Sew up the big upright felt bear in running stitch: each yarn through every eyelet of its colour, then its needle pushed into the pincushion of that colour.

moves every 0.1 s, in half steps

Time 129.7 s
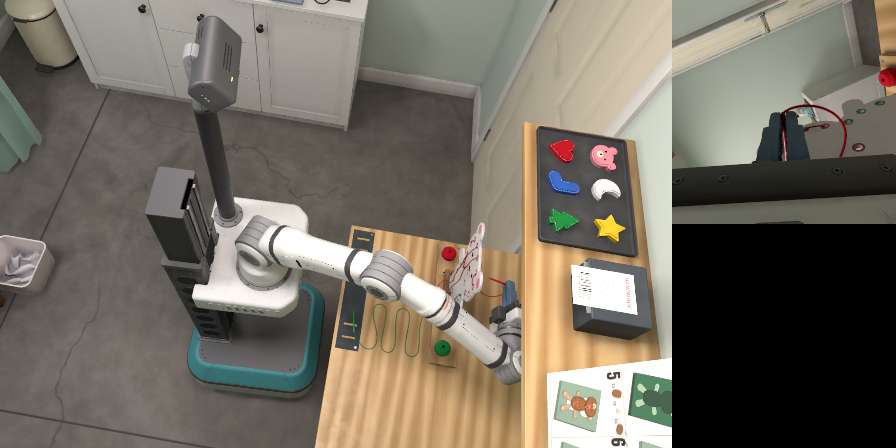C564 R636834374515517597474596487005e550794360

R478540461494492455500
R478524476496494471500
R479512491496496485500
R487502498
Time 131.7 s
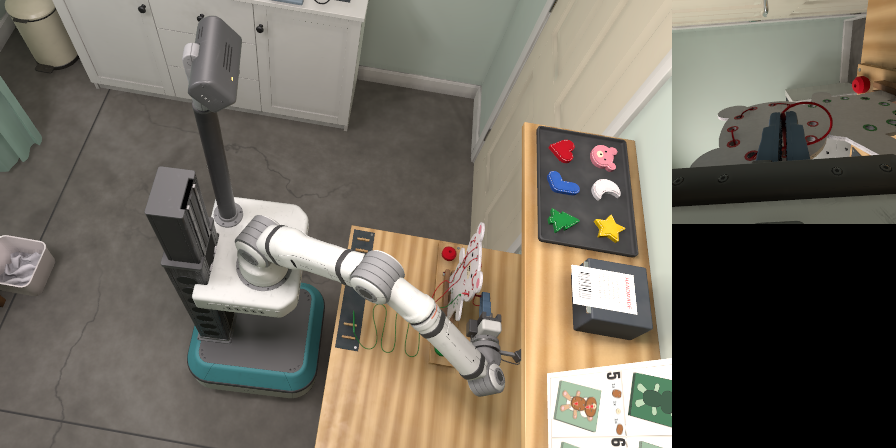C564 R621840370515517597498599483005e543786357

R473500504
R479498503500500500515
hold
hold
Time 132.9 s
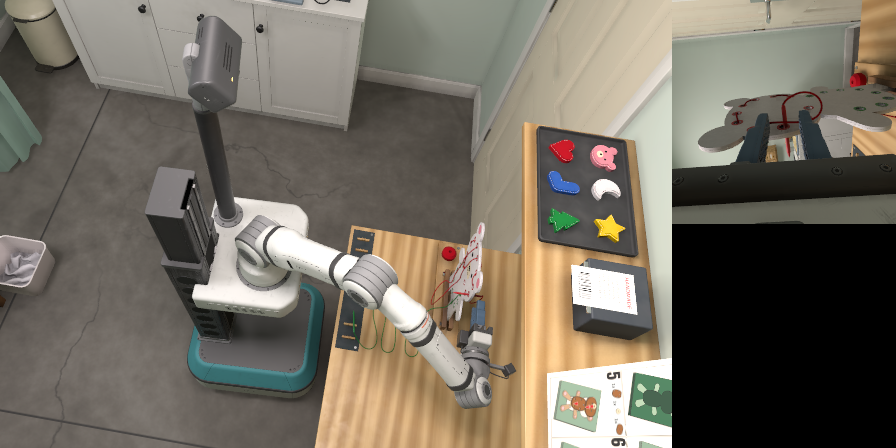C564 R617839361522514597496599486031e539785353

R477502494502506501500
R456498516497498501500
R437498530493490500500
R429498534492486502500
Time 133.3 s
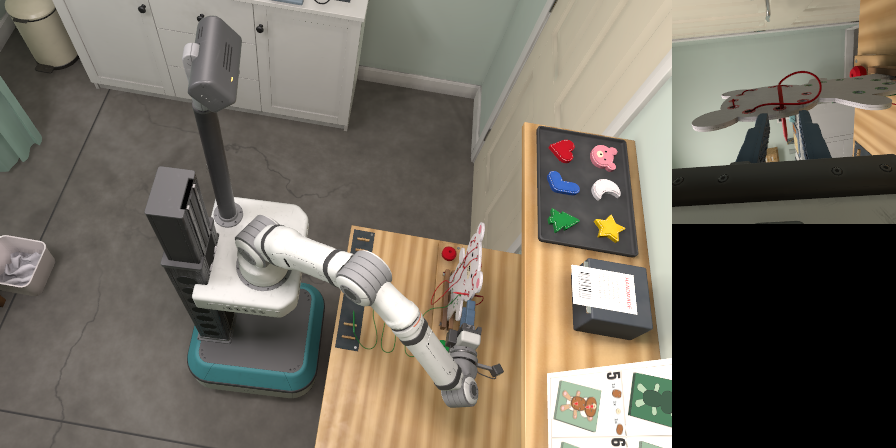C564 R609840363522515596496599485031e535779354

R437498530494486501500
R455498525498490499500
R475500519
R491502518
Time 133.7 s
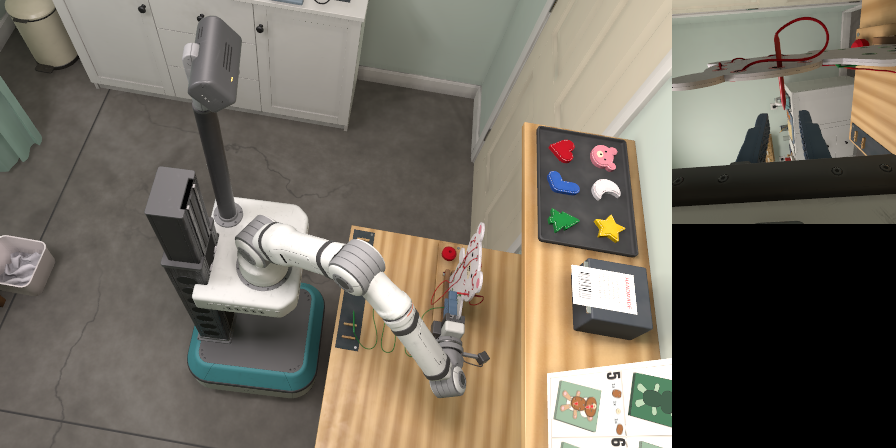C564 R599839368516517597497598483031e531774357

R498500513501498498500
R501500506
hold
hold
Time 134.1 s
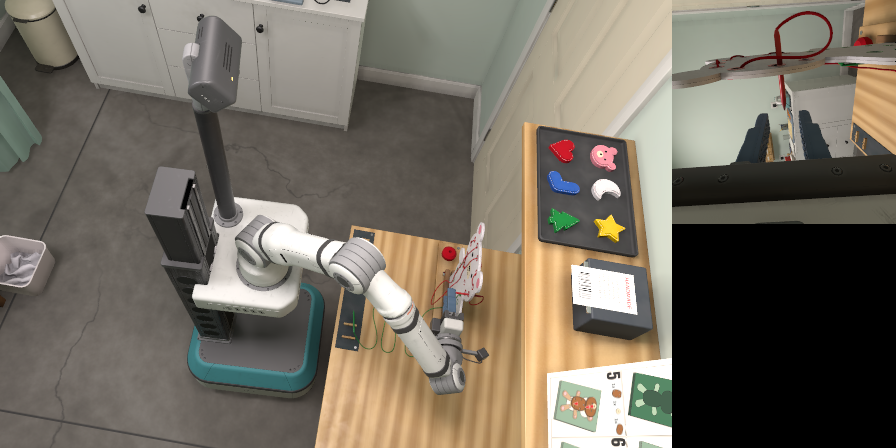C564 R599840370515517597498599483031e531774358

hold
R506502506
R511504512
R522504514500498500500
R529502510498498499497
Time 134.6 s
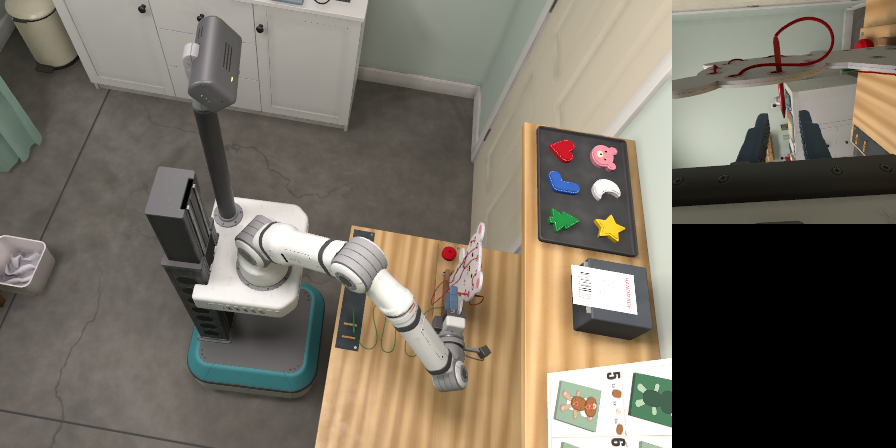C564 R601840372514517597498599483031e533774359

R531502504
R524500499500500500497
R513500499
R504500498500502500497
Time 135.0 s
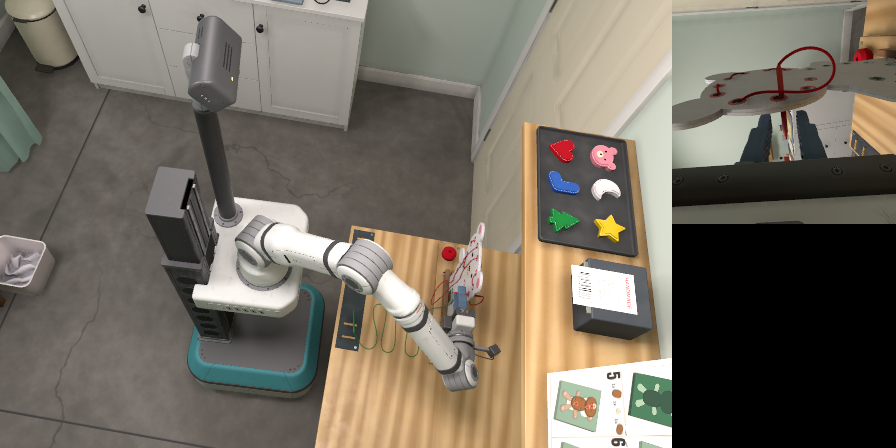C564 R606841372514517598498598483026e536777359

hold
R498498499500500500497
hold
R499500502500500500497
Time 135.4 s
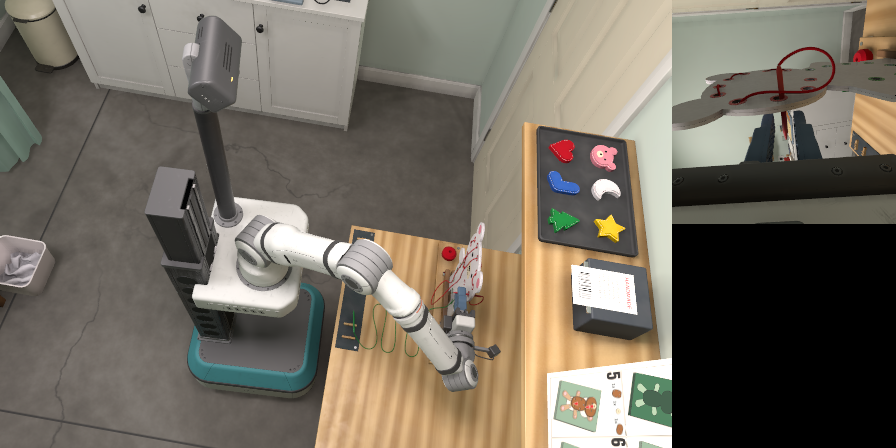C564 R606840372514517597498598483020e535777359

hold
R500500500500500500497
hold
R500500500500500500497
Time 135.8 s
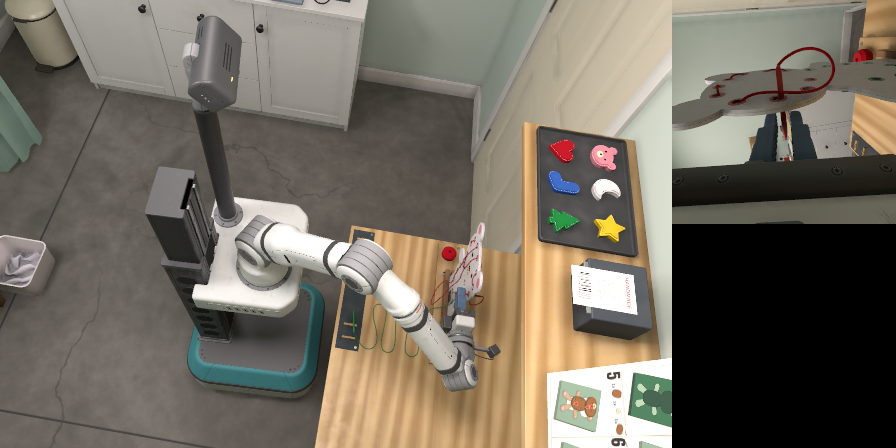C564 R606841372514517597498598483014e535777359

hold
R500500500500500500497
hold
R500500500500500500497
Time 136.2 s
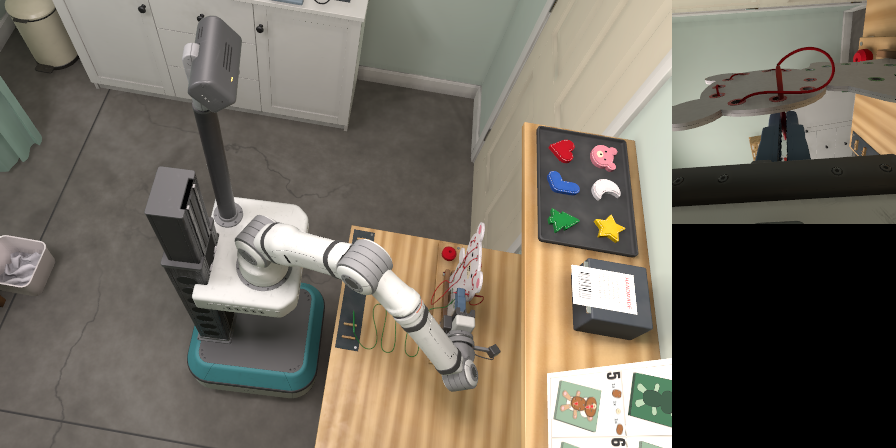C564 R606841372514517597498598483005e536777359

hold
R497500501
R489500502500500500508
R476500503
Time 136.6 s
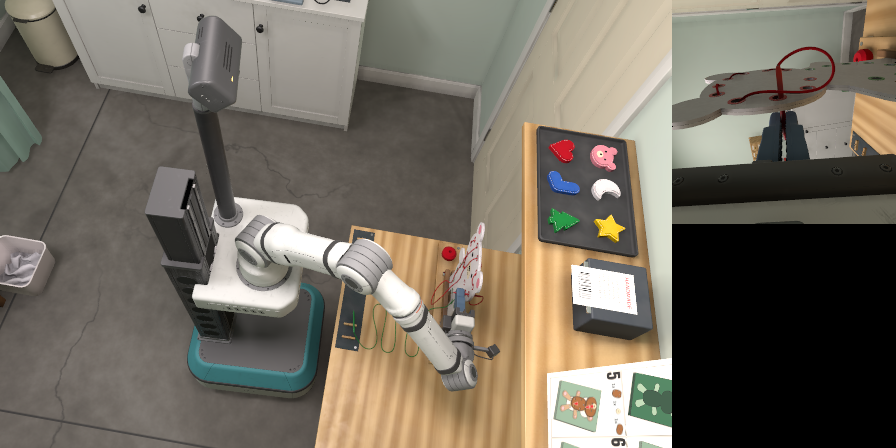C564 R606841372515517597498599483004e535776359

R459500504
R450498507
R451498513
R462498518
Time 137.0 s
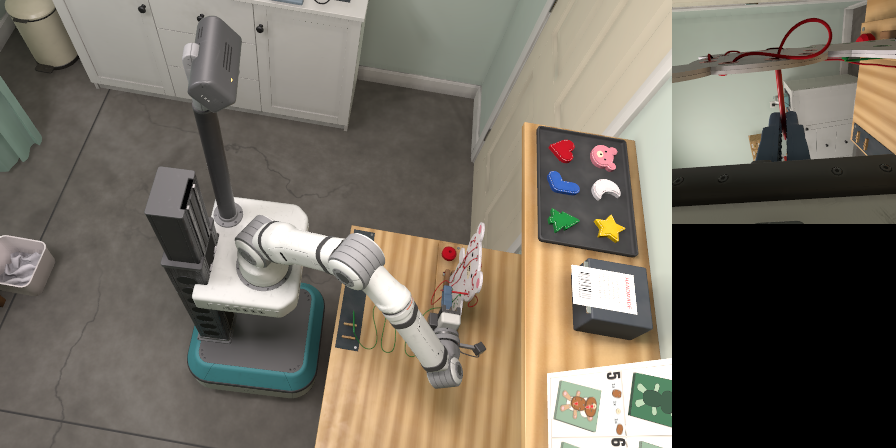C564 R596841374515517597498599483005e530772360

R486496522
R509494523501500503500
R526496515
R534498503
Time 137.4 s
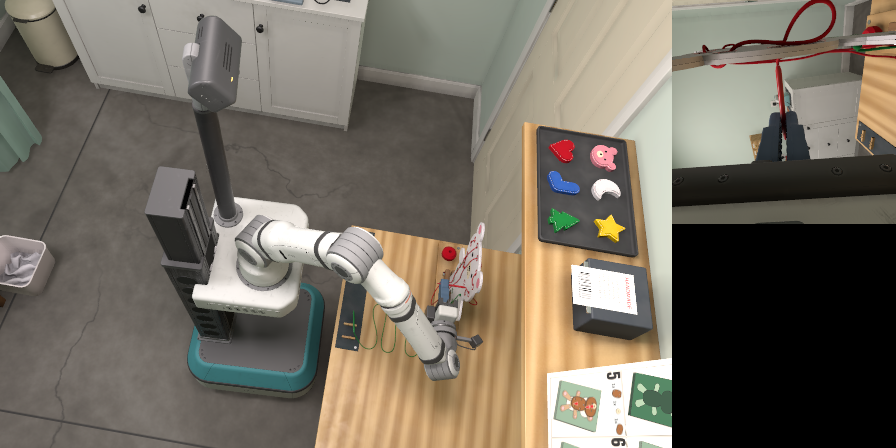C564 R597840378514517597497598483005e530770362

R537500496
R539500495500502500508
R539500495
R538500494
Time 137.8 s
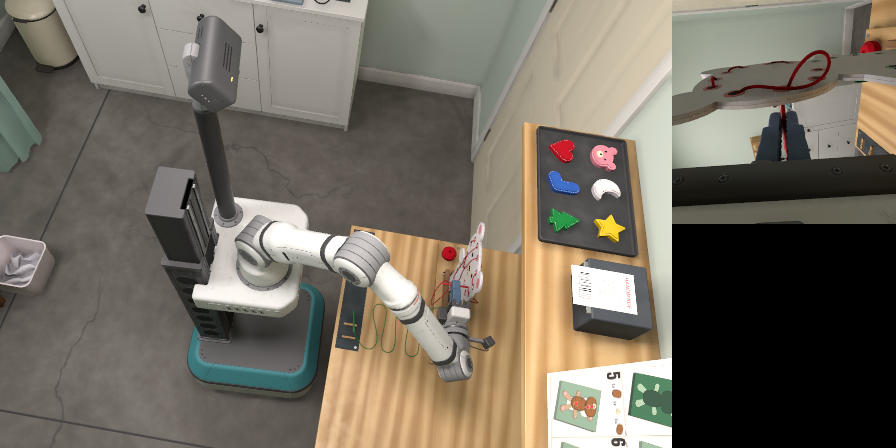C564 R604840377514517597497598483005e534774361

R532500495
R526500498
R514500500
hold
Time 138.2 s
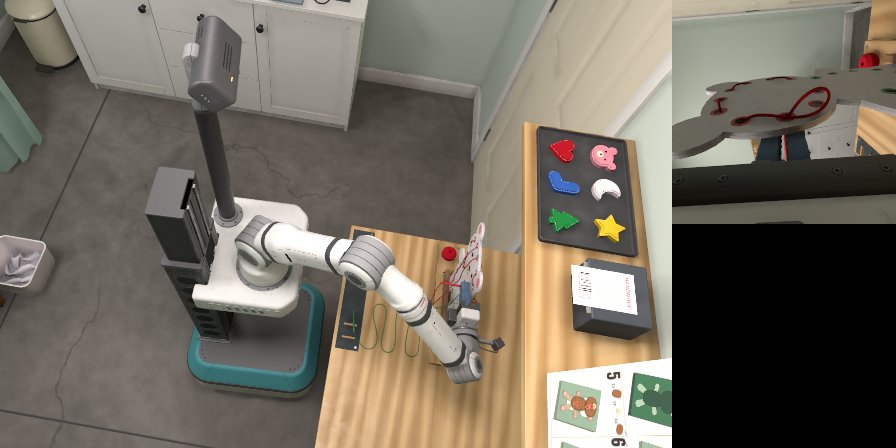C564 R610840376514517597497598483005e537777361

hold
hold
R490500501500500500490
R477498502499498497500
R457492500494492491500
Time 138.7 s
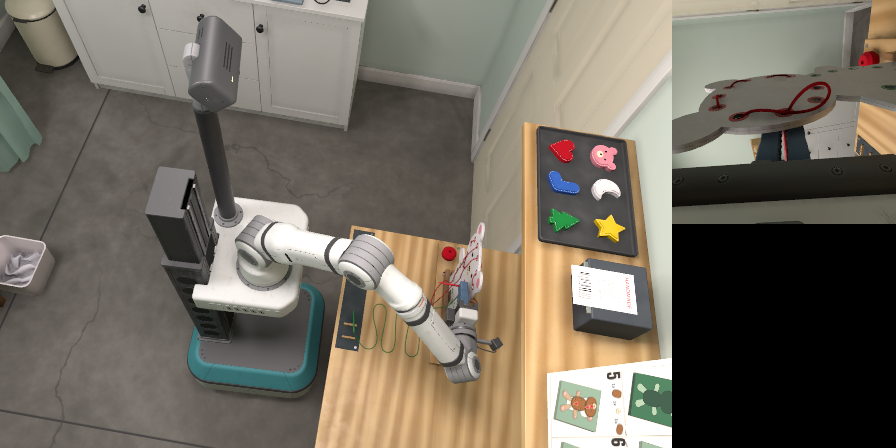C564 R608840376515517597497599483005e536776361

R438486495488482482500
R430476487478468468500
R431466478470456458500
R431460471464450452500
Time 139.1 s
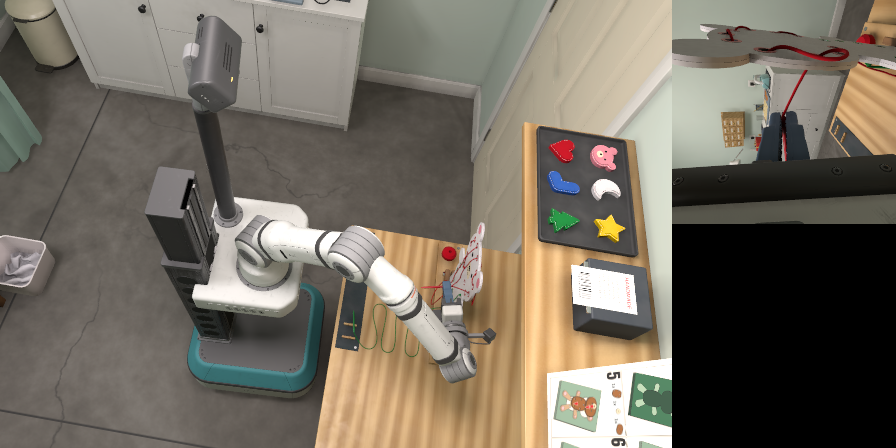C564 R594835374500530595522593471005e529769363

R430460465463448451500
R426462460463448461500
R425464457464450474500
R425464455465452484500
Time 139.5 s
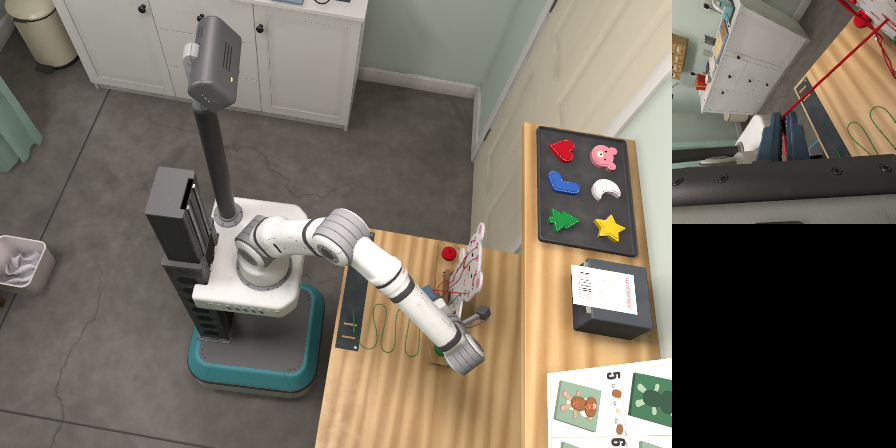C564 R579828366480556581558573464005e521761369

R421464452466454489500
R413460450466456489500
R410456447466458489500
R404454446466462489500
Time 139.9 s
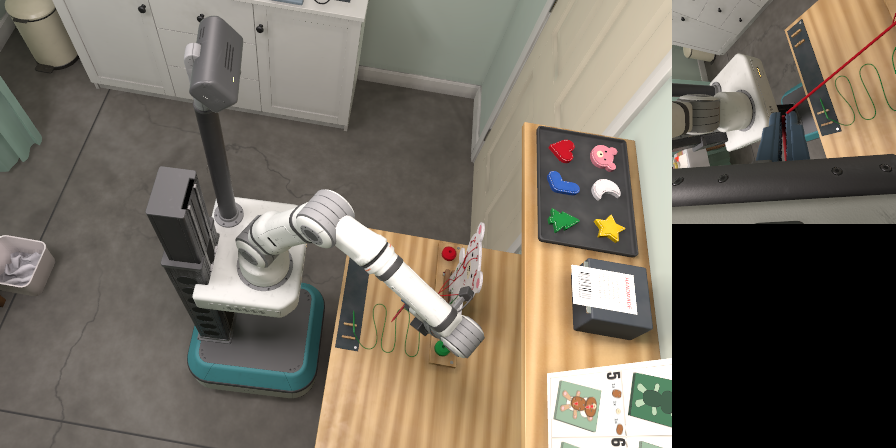C564 R564820356465575556575558468005e511753376

R397450446468466491500
R391446447469474489500
R385444445472480488500
R383444444473484489500
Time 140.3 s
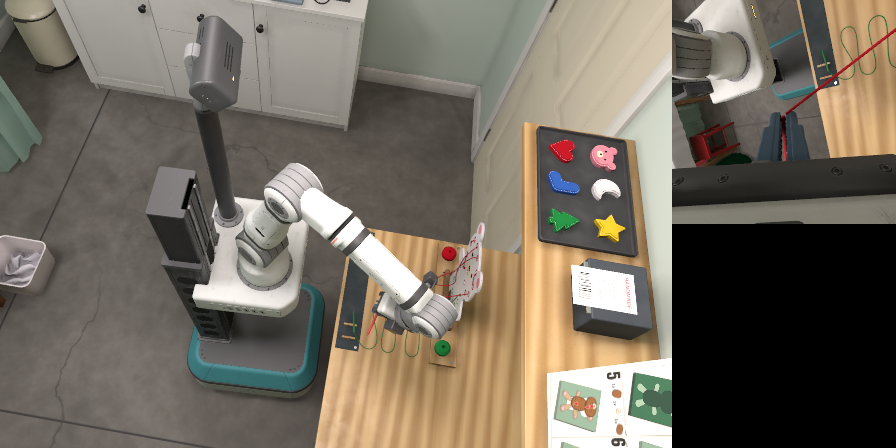C564 R544811345465588531585544472005e494745386

R383446444474486492500
R378446441479488496500
R376450437481490499500
R378456431484492506500
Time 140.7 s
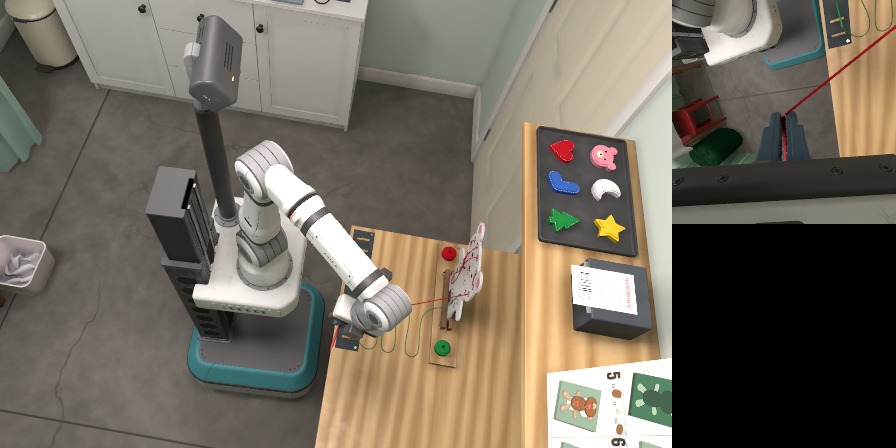C564 R521800334468594514590535473005e479742396

R376458430485492512500
R376460430486492514500
R376458430486492514500
R377454428483494515500
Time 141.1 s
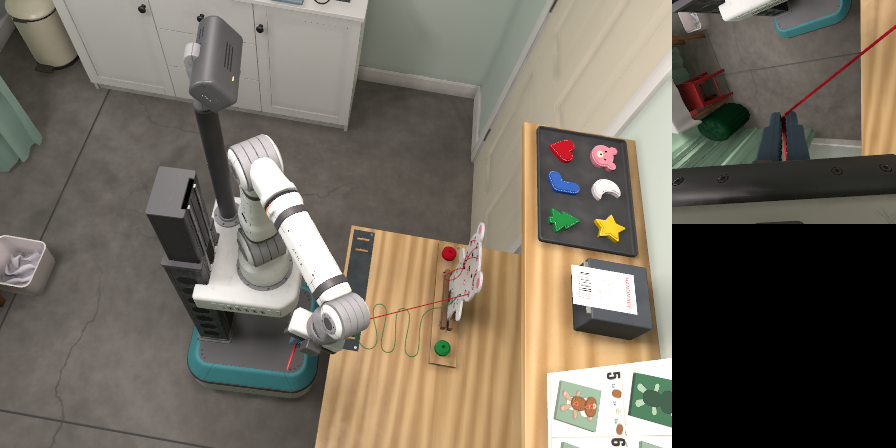C564 R497792320461592504589538474005e476742399

R377450428481498514500
R377446432478500514500
R378442433477500516500
R380438435474500517500
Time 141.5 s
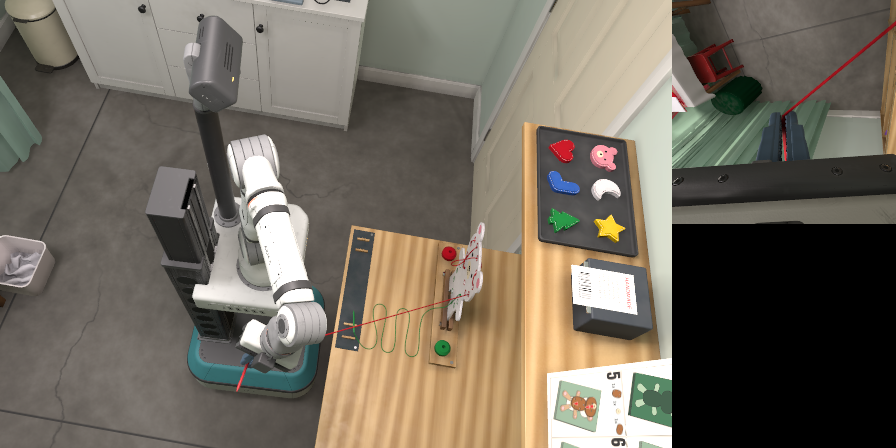C564 R473782306454588491585542469005e475742400

R386440436476502515500
R390442441476502515500
R395446445477502513500
R413454454483500511500
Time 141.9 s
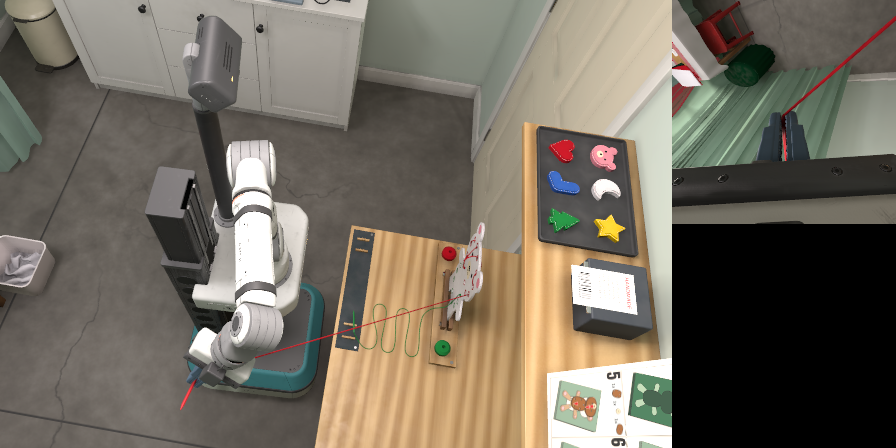C564 R451770294446581478581543461005e474742398

R432464465488500507500
R452476475
R466486482
R477490487499500502500
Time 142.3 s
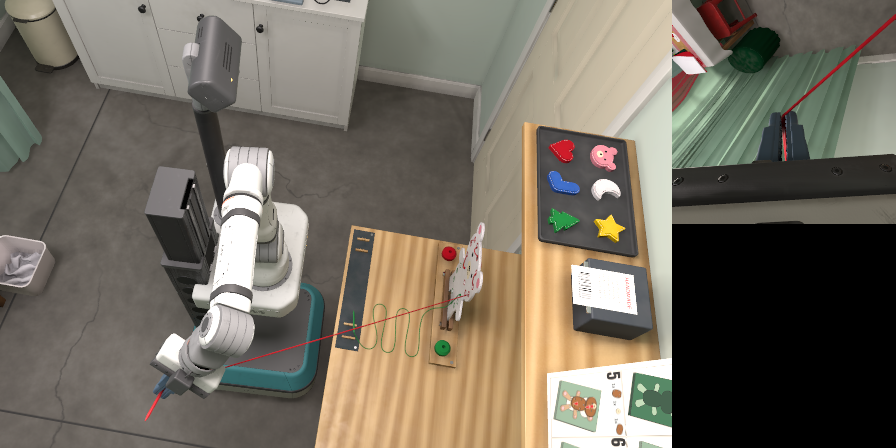C564 R440765289444579474580544458005e474743394

R484494492
R491496496
hold
R498500499
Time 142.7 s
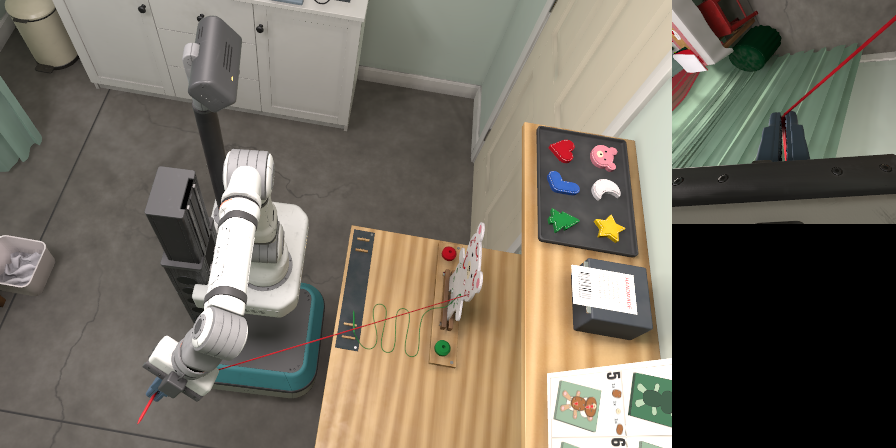C564 R438764287443578474580544458005e473743392

hold
hold
R505504503500504500500
R515508510499510497500
R533516522497518493500
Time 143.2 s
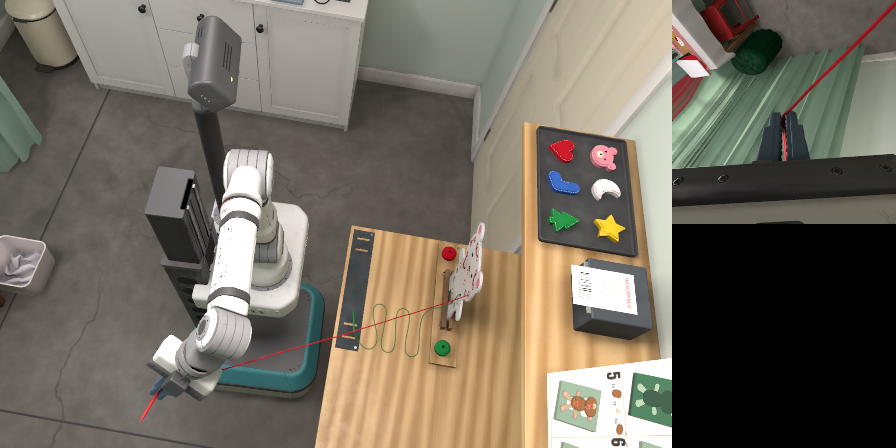C564 R440765289443579476578543454005e474743393

R550522533494524491500
R569530548492534487500
R585538559491544482500
R599546568490552479500
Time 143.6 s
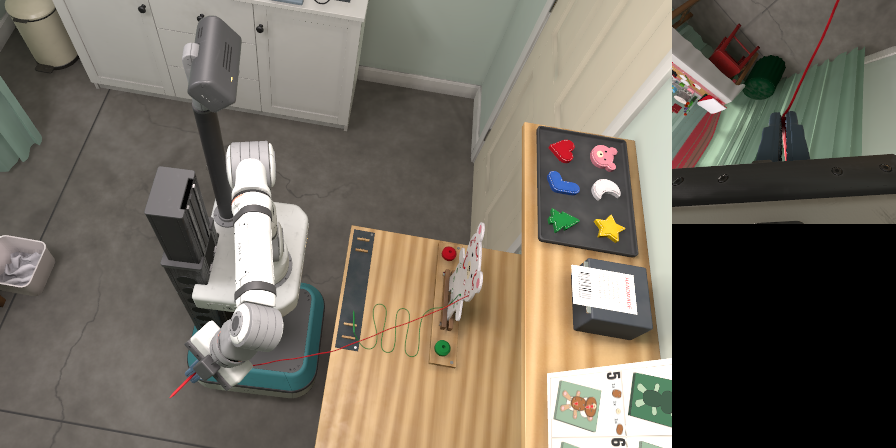C564 R456772299446583486567532432005e474742397

R610550573489556476500
R613552575489558476500
R615552577489558476500
R615554577489560476500
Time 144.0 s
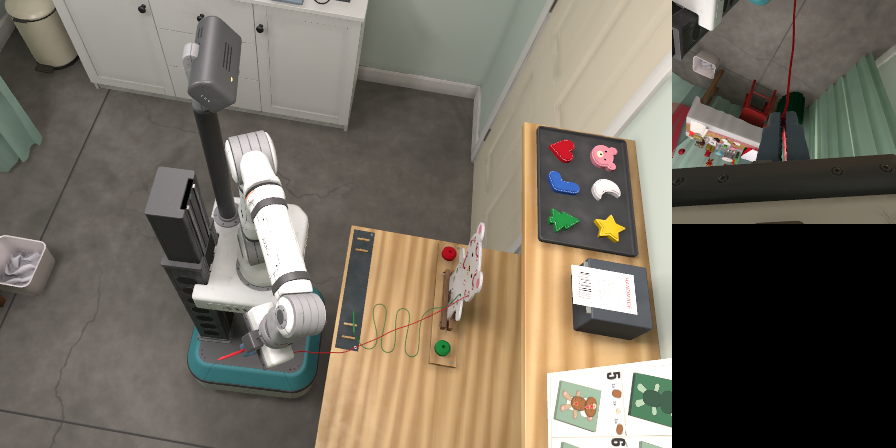C564 R479782315456590498537516408005e474742403

R614554578491560477500
R613552580496562481500
R613552583504566483500
R612554584511568488500
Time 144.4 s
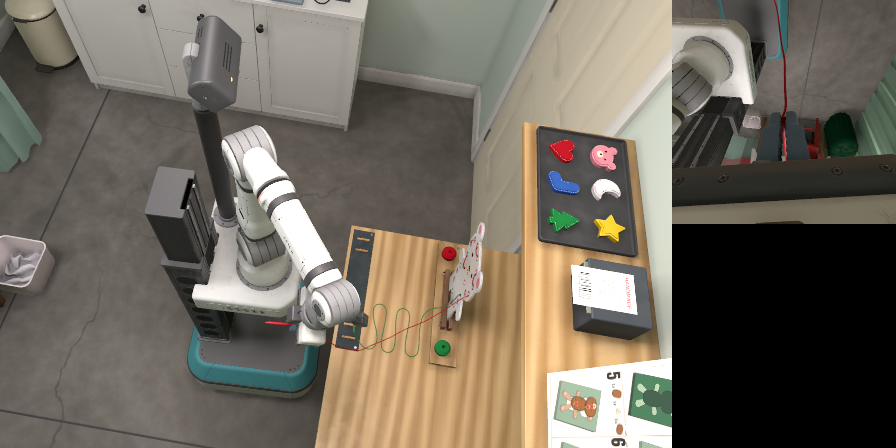C564 R502793332470594513494512401005e473742405

R611554586517570489500
R609554589518572491500
R609552589520572492500
R612552589522574493500
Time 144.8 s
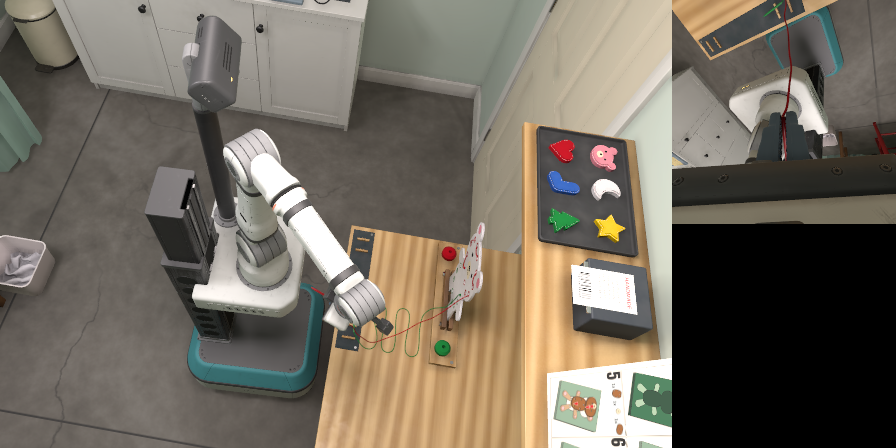C564 R524804350487592536448524418005e474742402

R611550586522574496500
R605544580523578508500
R598536573525580524500
R584526561528578538500
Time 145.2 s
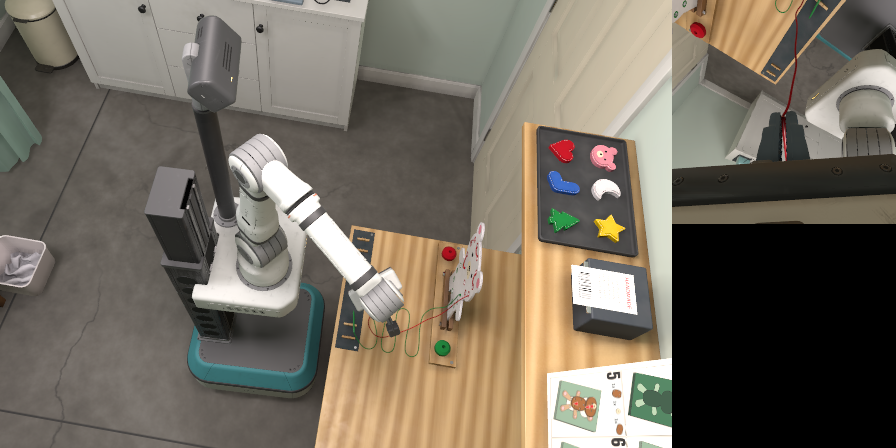C564 R545813366501585553411525463005e478742399

R570518549530572549500
R557508540532566557500
R552506534533562563500
R550506529534560564500
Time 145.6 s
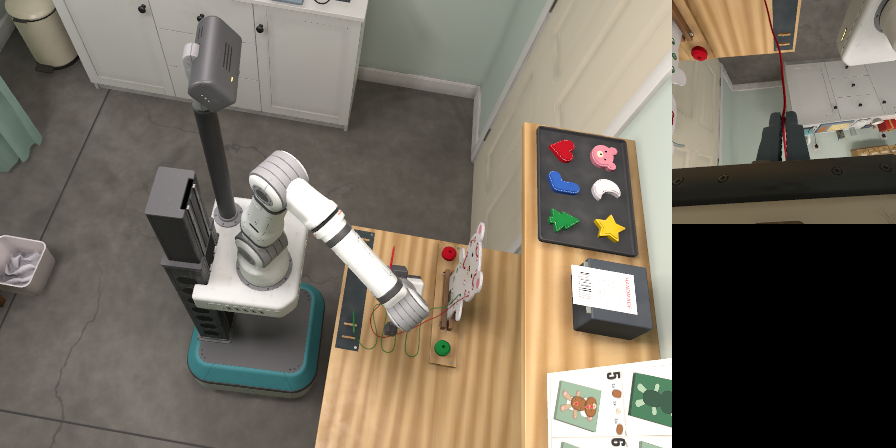C564 R557815375497571571401486510005e489744391

R553508525533558565500
R556514521534554568500
R559520516536552569500
R567526508537548570500
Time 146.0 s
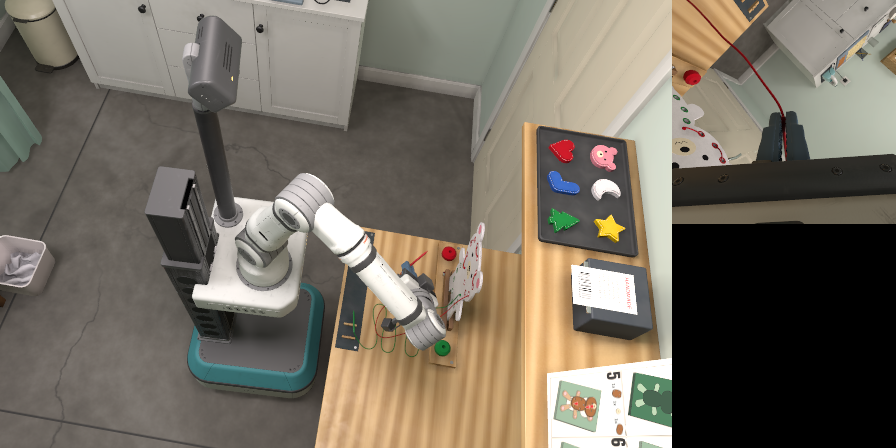C564 R569818379498549587430437534005e502749381

R569530505537546570500
R574534501537546570500
R573538498537544570500
R567548497534536561500
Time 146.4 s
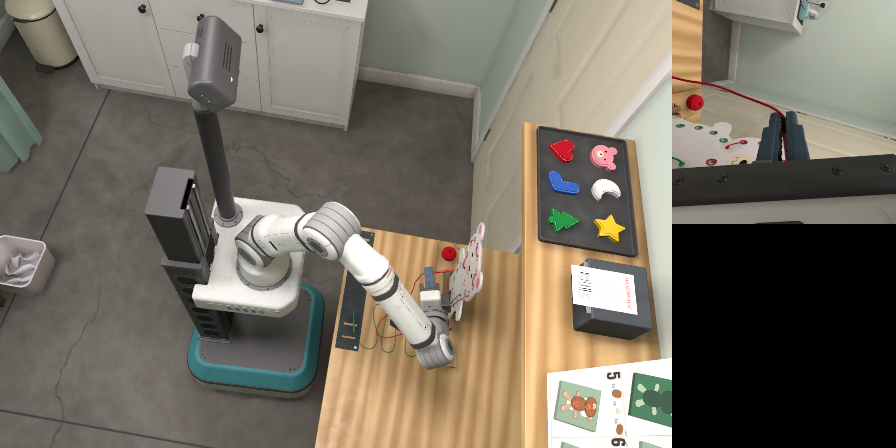C564 R584826379507525597482405526005e517758370

R557558497526528548500
R542564499514518529500
R526566498506510513500
R516564498502504504500
